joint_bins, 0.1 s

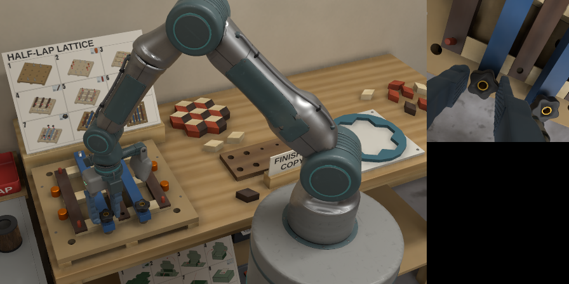R joints -53 40 110 -1 30 -134, 341 410 97, 0 0 -100, 14 -99 0, 40. Torso joints 298. Base. Camera -655 604 1077, 72 -34 -60, -41 -91 2

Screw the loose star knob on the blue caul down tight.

126 128 129 127 127 173 88 128 128 128 128
